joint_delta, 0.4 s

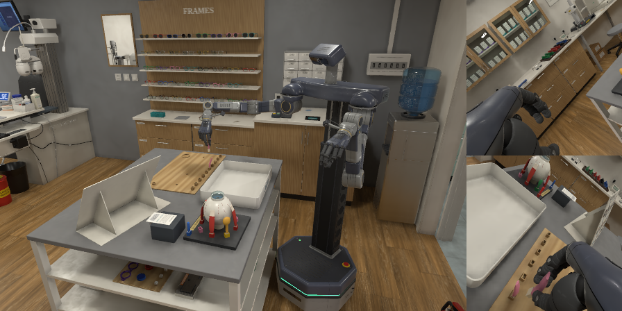R joints 87 79 -77 49 109 -85 -74, 398 -595 1024, -4 5 -100, 82 57 0, 9, tips 15 32 124, 24 55 125, 6 58 125, -10 42 58, -22 41 53. L joints 23 36 -9 130 13 -105 4, 476 266 1172, 39 1 -92, -92 -10 -39, 39, tips 15 -20 124, 24 -74 125, 6 -73 125, -10 -40 66, -22 -39 59. Torso joints 658. Base. Camera 1553 847 1688, -64 -67 -38, -72 69 -2

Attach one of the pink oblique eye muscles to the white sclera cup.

R417541503476519503548491t499505499i500499500m500496498r500500501l501500501 L500500500501500499500501t500500500i500500500m500499500r500500500l500499500 B500500500
